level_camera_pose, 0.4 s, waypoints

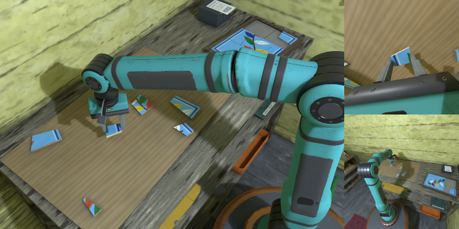R -185 786 625, 0 100 0, -97 0 -22, 47. Camera 856, 0 76 65, 100 0 0
R454697406500600500403500478047

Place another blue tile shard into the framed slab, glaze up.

R484693434500600500405500469042
